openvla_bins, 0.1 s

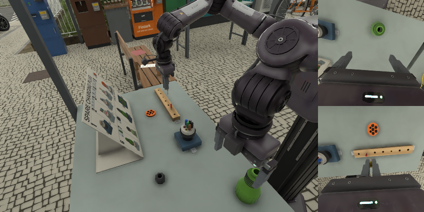R 34 -97 808, 9 78 62, -33 -56 76, 7. L 192 140 411, 9 78 61, 47 51 -72, 110. Base. Camera 583, -9 -78 -62

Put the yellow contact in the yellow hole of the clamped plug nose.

133 137 112 128 128 128 1 128 128 128 128 128 128 255 128 128 128
